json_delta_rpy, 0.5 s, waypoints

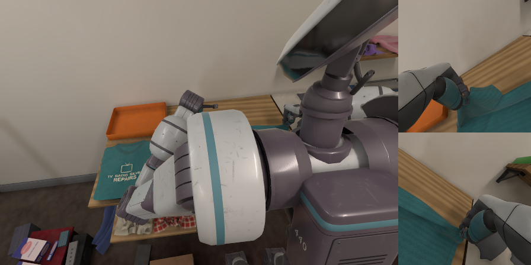R 634 -286 860, 15 0 -99, 99 1 15, 0, tips 21 46 153, 30 63 155, 6 60 153. L 648 204 958, 14 -1 -99, -99 0 -14, 0, tips 21 -48 154, 31 -65 155, 8 -62 154. Base. Camera -175 224 1660, 71 -2 -71, -9 -99 -6

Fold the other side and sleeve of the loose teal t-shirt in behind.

{"right": {"position": {"x": -19.3, "y": -2.9, "z": 4.2}, "rotation": {"roll": 0.3, "pitch": -2.5, "yaw": 0.4}, "thumb": {"thumb_x": 5.2, "thumb_y": 39.5, "thumb_z": -18.1}, "index": {"index_x": -1.8, "index_y": -27.3, "index_z": -13.3}, "middle": {"middle_x": 0.3, "middle_y": -8.5, "middle_z": -5.1}}, "left": {"position": {"x": -41.6, "y": 5.0, "z": -2.0}, "rotation": {"roll": 0.5, "pitch": -2.9, "yaw": -0.1}, "thumb": {"thumb_x": 4.7, "thumb_y": -39.2, "thumb_z": -18.9}, "index": {"index_x": -2.6, "index_y": 26.4, "index_z": -13.3}, "middle": {"middle_x": -0.8, "middle_y": 11.7, "middle_z": -7.2}}, "base": {"forward": 0.0, "left": 0.1, "turn_left": 0.0}}
